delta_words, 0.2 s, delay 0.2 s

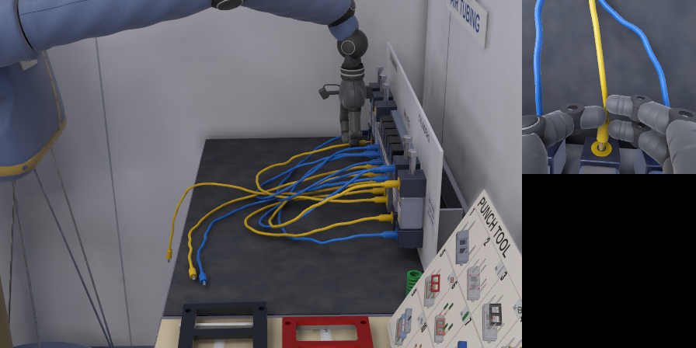R 215 765 1932, 1 100 -1, -1 1 100, 0, tips 0 -14 159, 15 6 161, -15 10 160. Base. Camera 821, -1 40 92, 100 3 0

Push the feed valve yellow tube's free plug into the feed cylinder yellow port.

R left 8 down 3 tipaway 0t500505497i500496498m500497499 B500500500
